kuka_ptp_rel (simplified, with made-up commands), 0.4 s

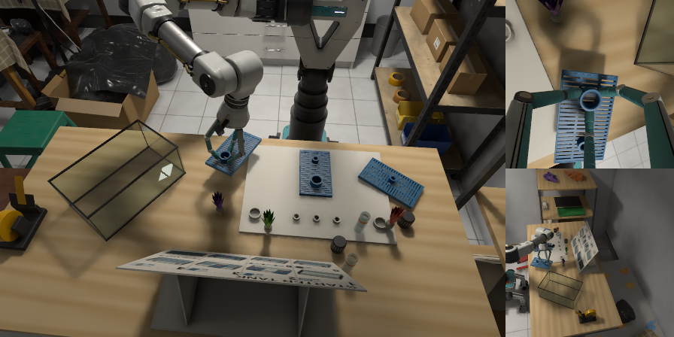R joints 128 52 -120 109 -85 86 8, 512 -259 80, 6 -20 -98, -72 -69 10, 29, tips 0 -20 199, 18 11 199, -19 10 199. Torso joints 238. Base. Camera 1099 -83 795, -61 -10 -79, -14 99 -2

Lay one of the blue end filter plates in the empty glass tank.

PTP_REL {A1 4.93, A2 6.51, A3 1.90, A4 -7.30, A5 2.01, A6 2.79, A7 -26.51}
GRIP(14.2)
